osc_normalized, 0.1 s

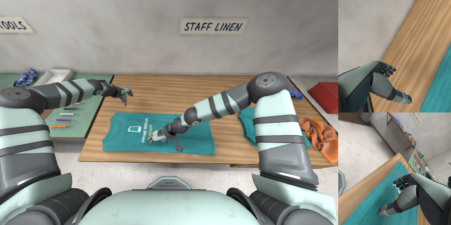R 344 52 896, 0 0 -100, 2 100 0, 70, tips 13 -1 105, 18 81 106, 3 81 105, -11 83 103. L 627 267 919, 1 0 -100, -95 32 -1, 71, tips 13 1 105, 18 -82 106, 3 -82 105, -11 -82 102. Base. Head 0 55. Camera 127 2 1490, 57 0 -82, 0 -100 0

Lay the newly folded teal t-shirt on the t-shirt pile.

[-0.001, 0.002, -0.005, 0.000, 0.000, 0.000, -0.62, 0.000, 0.049, 0.007, 0.000, -0.024, 0.011, 0.002, -0.008, 0.000, 0.000, 0.000, 0.000, -0.020, -0.057, -0.011, 0.002, 0.012, -0.115, -0.70, 0.000, -0.018, 0.007, 0.000, 0.000, 0.000, 0.000, 0.010, -0.001, 0.000, 0.000, 0.000, 0.000, 0.000, 0.000, 0.000, 0.000]
